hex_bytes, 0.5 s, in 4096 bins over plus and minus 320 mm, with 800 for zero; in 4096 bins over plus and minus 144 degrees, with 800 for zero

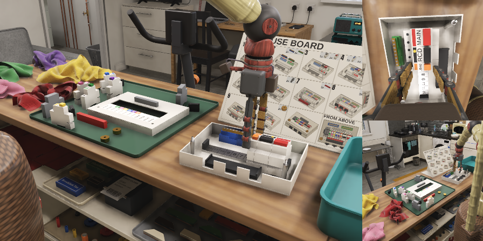R 175 403 786, -1 100 0, -48 0 -88, 53. Base. Camera 480, 0 42 91, 100 0 0

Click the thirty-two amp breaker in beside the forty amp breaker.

7C97EB7C07FF8007D58BF800800800
